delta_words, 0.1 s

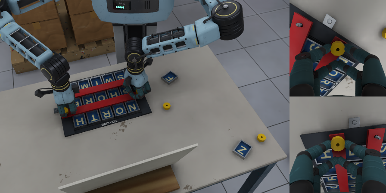R -281 858 627, 0 100 0, -21 0 98, 20, tips 19 -18 130, 19 19 130, -19 5 126, -19 -5 126. L -32 859 706, 1 100 1, 77 0 -64, 20, tips 19 18 130, 19 -18 130, -19 -5 125, -19 5 125. Base. Camera 900, 0 78 63, 100 0 0

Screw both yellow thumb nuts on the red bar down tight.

R left 2 near 12 cw 39 close 15t500531484i500458471m500473480r500528479 L left 8 up 1 away 6 cw 38 close 15t499470484i500543470m500527480r500473480 B500500500
